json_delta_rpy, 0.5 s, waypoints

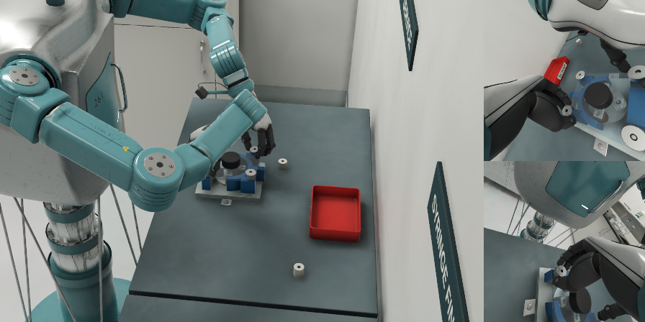R 368 -43 72, 0 -1 -100, -84 55 0, 22, tips 15 28 124, 24 65 125, 7 65 126. L 471 45 71, 0 1 -100, -79 61 0, 22, tips 14 -27 124, 23 -64 125, 6 -64 126. Base. Camera 600 -1296 1062, -9 79 -61, 99 12 0

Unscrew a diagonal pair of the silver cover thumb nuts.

{"right": {"position": {"x": -0.7, "y": 0.7, "z": 0.4}, "rotation": {"roll": 0.2, "pitch": 0.2, "yaw": -50.3}, "grip": 0.30, "thumb": {"thumb_x": 0.0, "thumb_y": -3.6, "thumb_z": 0.0}, "index": {"index_x": 0.0, "index_y": 2.8, "index_z": 0.0}, "middle": {"middle_x": 0.0, "middle_y": 3.5, "middle_z": 0.0}}, "left": {"position": {"x": 1.6, "y": 0.7, "z": 0.4}, "rotation": {"roll": -0.1, "pitch": 0.2, "yaw": -50.2}, "grip": 0.27, "thumb": {"thumb_x": -0.2, "thumb_y": 0.9, "thumb_z": -1.0}, "index": {"index_x": -0.1, "index_y": -2.5, "index_z": 0.0}, "middle": {"middle_x": 0.0, "middle_y": -3.0, "middle_z": -0.5}}, "base": {"forward": -0.1, "left": 0.0, "turn_left": 0.0}}
